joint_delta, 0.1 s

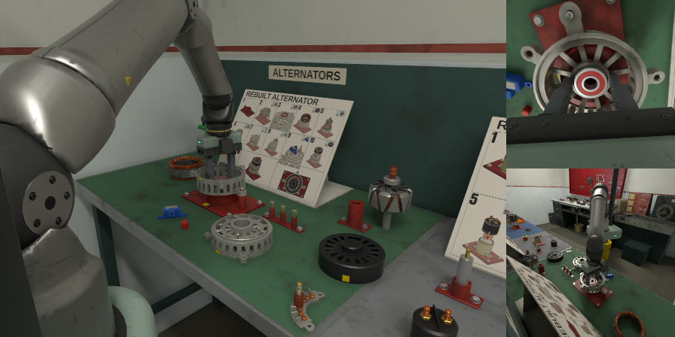R joints 31 57 5 68 -6 55 -41, 617 -310 70, 0 0 -100, 28 -96 0, 52. Torso joints 546. Base. Camera -272 -118 404, 90 -29 -32, -31 -95 -1

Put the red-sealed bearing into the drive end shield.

R498500499500499501501512 B500500500
